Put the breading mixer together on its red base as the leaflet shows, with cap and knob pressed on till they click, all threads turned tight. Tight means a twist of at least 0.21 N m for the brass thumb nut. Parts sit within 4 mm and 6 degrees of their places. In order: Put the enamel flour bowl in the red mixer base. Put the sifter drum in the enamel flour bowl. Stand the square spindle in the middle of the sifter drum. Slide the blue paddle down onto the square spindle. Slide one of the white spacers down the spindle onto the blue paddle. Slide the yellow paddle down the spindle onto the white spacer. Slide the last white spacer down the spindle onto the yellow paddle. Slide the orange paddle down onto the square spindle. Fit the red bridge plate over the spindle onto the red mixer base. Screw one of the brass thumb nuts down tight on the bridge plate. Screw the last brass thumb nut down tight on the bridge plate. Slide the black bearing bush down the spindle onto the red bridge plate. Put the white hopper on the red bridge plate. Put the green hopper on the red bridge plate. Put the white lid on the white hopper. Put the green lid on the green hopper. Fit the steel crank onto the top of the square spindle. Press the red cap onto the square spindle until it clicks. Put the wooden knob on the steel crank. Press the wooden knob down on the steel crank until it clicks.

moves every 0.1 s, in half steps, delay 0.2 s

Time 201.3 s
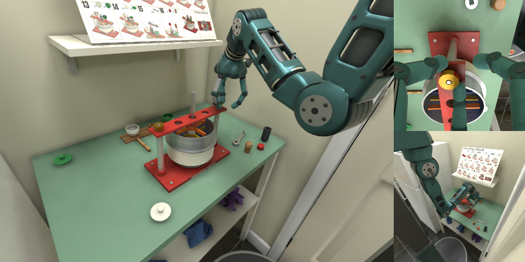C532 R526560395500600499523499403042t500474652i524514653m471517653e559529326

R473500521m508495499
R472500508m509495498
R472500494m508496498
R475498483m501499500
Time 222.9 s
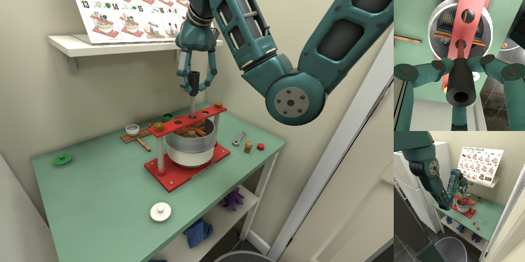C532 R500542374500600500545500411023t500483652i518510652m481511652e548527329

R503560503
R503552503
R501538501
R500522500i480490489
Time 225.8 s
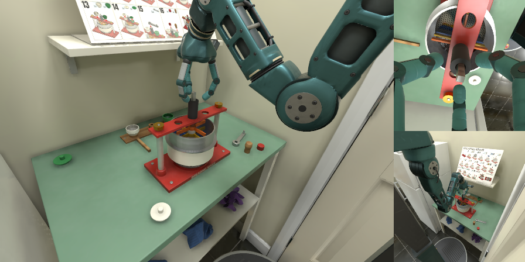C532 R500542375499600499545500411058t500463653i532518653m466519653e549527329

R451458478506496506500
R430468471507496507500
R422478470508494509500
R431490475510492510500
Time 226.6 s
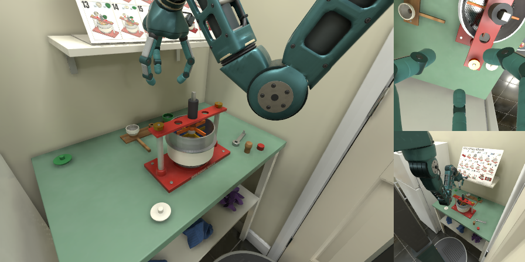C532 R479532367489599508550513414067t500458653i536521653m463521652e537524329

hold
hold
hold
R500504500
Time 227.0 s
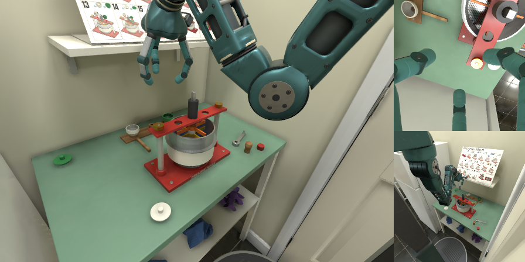C532 R479532367489599508550513414067t500458653i536521653m463521652e537524329

R500516500e499516499
R500532500e497534500
R500546500e500546500
R499552501e503546497
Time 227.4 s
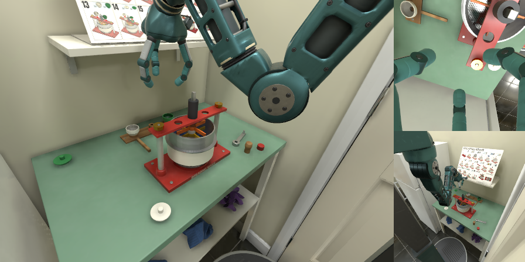C532 R479536367489599508550513414067t500458653i536521653m463521652e538527329

R500554500e506546497
R500544500e500544500
R500528500e491538503
R500510500
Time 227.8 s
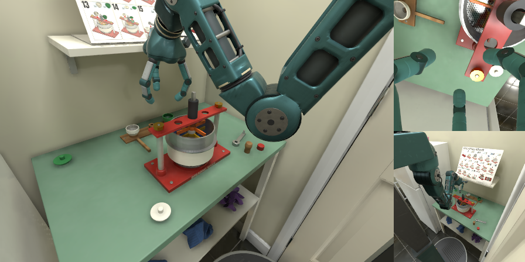C532 R479546367489599508550513414067t500458653i536521653m463521652e538537329

hold
hold
hold
hold
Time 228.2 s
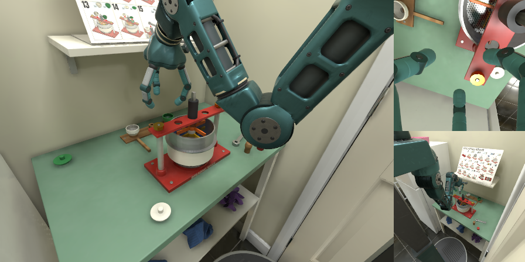C532 R479547367489599508550513414067t500458653i536521653m463521652e537540329

R486518508506496503500
R469538517510492507500
R455558525513488513500
R445570532514486514500
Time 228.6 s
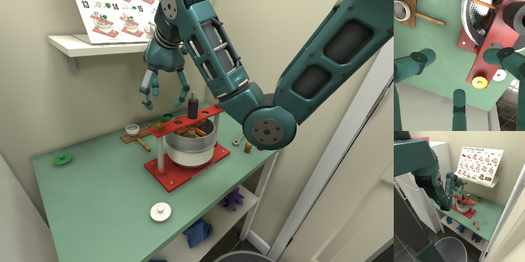C532 R476551369487598511552517416067t500458653i536521653m463521652e539540328

R439576540515484513500
R436574546514486511500
R436570552510488507500
R436568557506488503500
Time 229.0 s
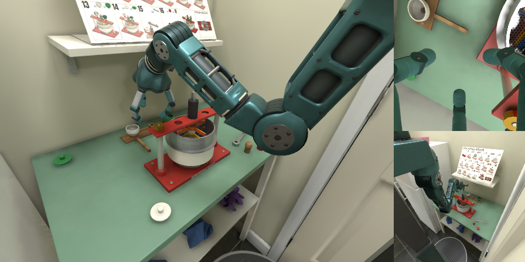C532 R464566377477596518559529424067t500458653i536521653m463521652e542541327

R437564562501490501500
R443558562500492500500
R449548556500494500500
R457540545500494500500
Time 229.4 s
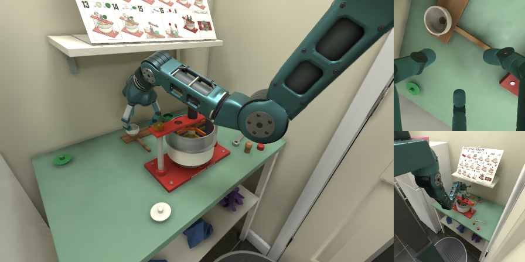C532 R451580389476595518564530429067t500458653i536521653m463521652e533537334

R467530535500496500500
R477520525501496499500
R489510514
hold
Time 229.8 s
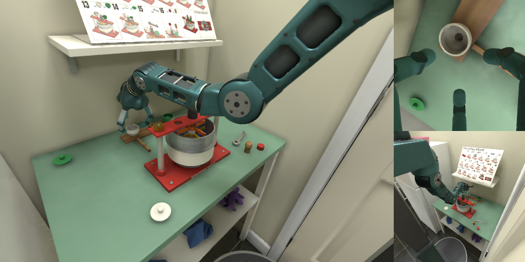C532 R444587397477596517567529431067t500458653i536521653m463521652e525532341

hold
hold
R497516511497500497500
R494532523493500493500
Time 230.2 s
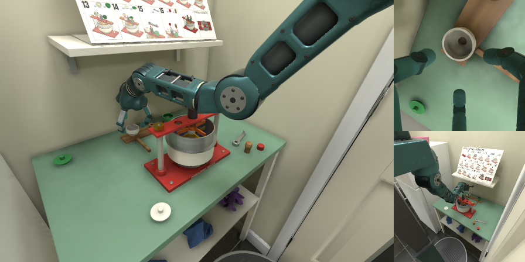C532 R443587397477596517567529432067t500458653i536521653m463521652e525531341

R494538528492500491500
R494536525493500493500
R496530521496500493500
R497522517497500494500
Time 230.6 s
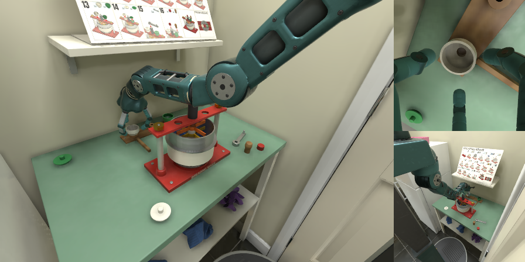C532 R442594402482598512568522430067t500458653i536521653m463521652e518525347

R500512508
hold
hold
hold
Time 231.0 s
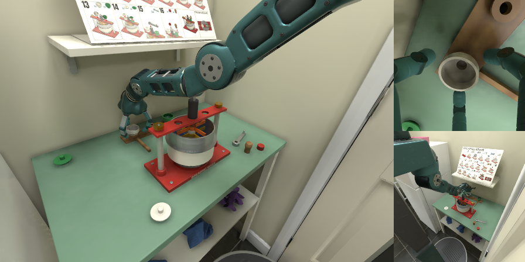C532 R442598404484598511569519430067t500458653i536521653m463521652e514520351

Rt500505500i496497500m504497500
hold
Rt500506500i496497500m504497500
Rt500506500i496497500m504497500
Rt500506500i496497500m504497500
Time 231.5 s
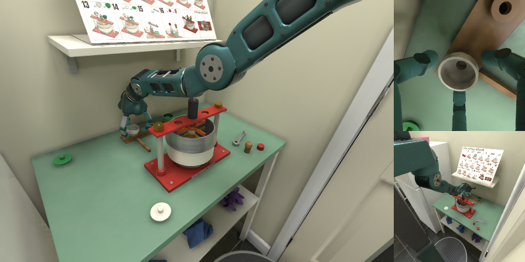C532 R442597404484598511569519430057t500464653i532519653m467519653e514520351

Rt500506500i496497500m504497500
Rt500506500i496497500m504497500
Rt500500499i496497500m504497500
Rt500504499i497498499m503498499
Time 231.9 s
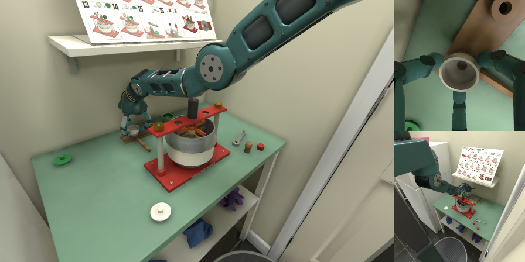C532 R442597404484598511569519430048t500469653i528516653m471517653e514520351

Rt500509497i491495496m510494496
Rt500514495i485491493m515491493
Rt500515495i483490493m517490493
R500490500t500514495
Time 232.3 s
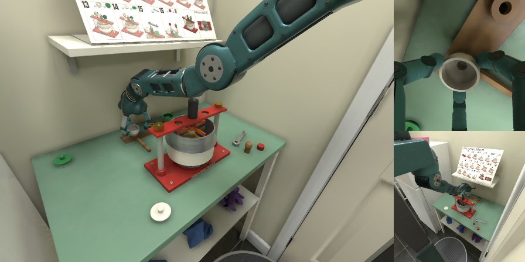C532 R442597404484598511569519430045t500470652i527515652m472516652e514520351

R500472500
R506460494501502501500
R514458483504504504500
R526462463511506509500
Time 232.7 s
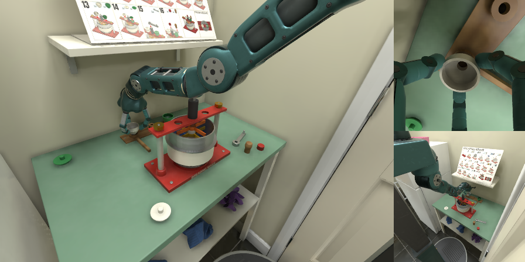C532 R443592404483598512568520430044t500471652i527515652m472516652e517523349

R540464447517508514500
R552462433521510519500
R559454426521512519500
R562446423518512516500
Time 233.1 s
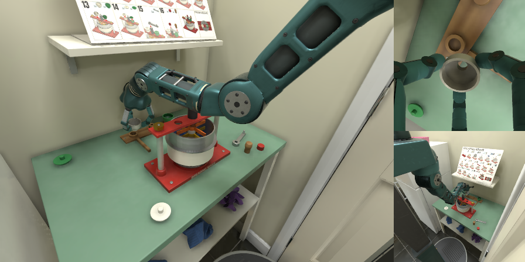C532 R450584394476594523562534429044t500471652i527515652m472516652e532536336

R559436431510512510500
R553426440501512504500
R553420448496510499500
R556416451492510494500
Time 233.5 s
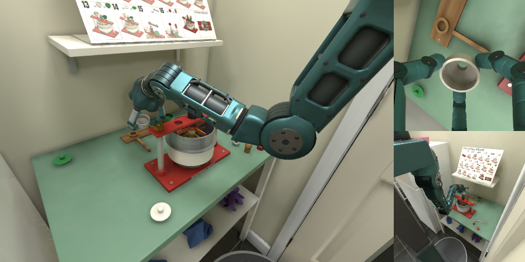C532 R462571380470589533552544427044t500471652i527515652m472516652e548543324

R560416452489510491500
R563418452487508490500
R564428457486506489500
R564446462483504489500
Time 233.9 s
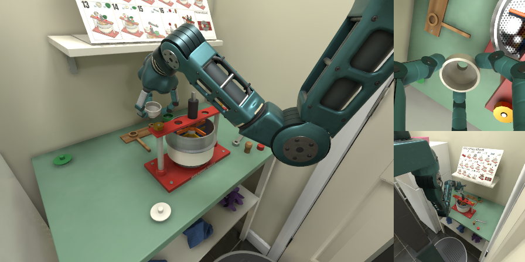C532 R475554370476593529549538421044t500471652i527515652m472516652e550543322

R560480478483500486500
R552512491483494486500
R538528499486492489500
R525528503490494493500
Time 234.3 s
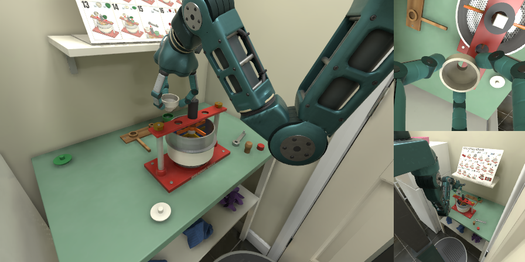C532 R487548364484597518552524418044t500471652i527515652m472516652e550543323

R511516503496496496500
hold
hold
R500500500
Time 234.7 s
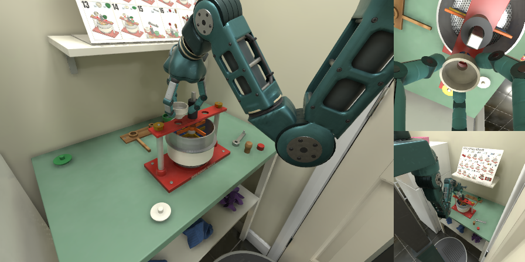C532 R491552364486598514555519419044t500471652i527515652m472516652e553544323

R500502500
R500506503499500499500
R500510503
R499510501499500499500
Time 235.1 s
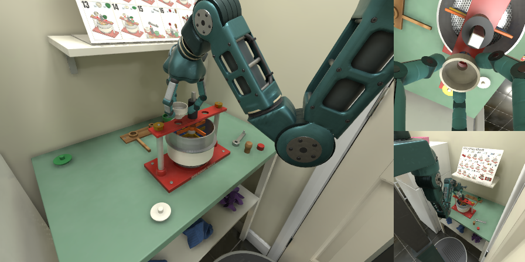C532 R491553364487598513556518419044t500471652i527515652m472516652e553544323

R499512501497500497500
R499512501
R500512503499500499500
R500510500
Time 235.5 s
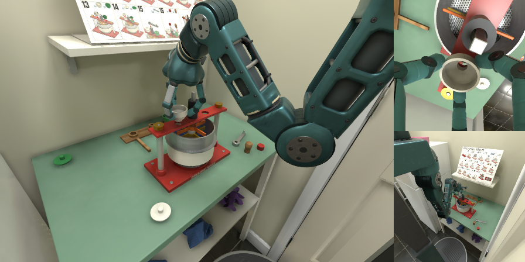C532 R490555365488599512556516419044t500471652i527515652m472516652e553544323

R500510500
R500512500
R500514500
R500512500
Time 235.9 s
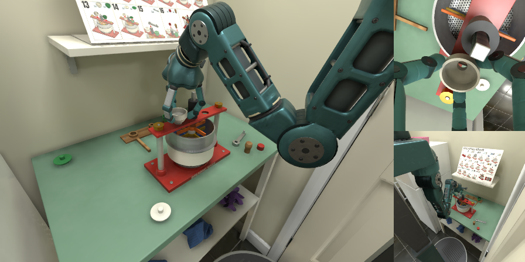C532 R490557365489599512556516419044t500471652i527515652m472516652e554544322

hold
hold
Rt500509497i488494496m512493496
R500500500t500503499i496498499m504498499
Rt500499500i501500500m499500500
